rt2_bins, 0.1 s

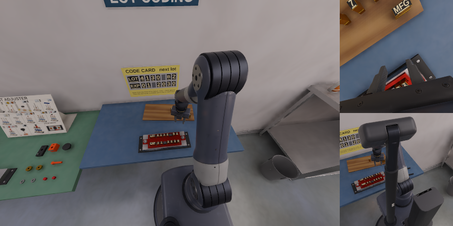R 452 31 88, 0 0 -100, -38 -93 0, 44. Base. Head -6 50. Camera 17 145 713, 63 -7 -77, -11 -99 0

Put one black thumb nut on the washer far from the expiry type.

0 136 108 127 129 128 154 154 128 128 128 128 128
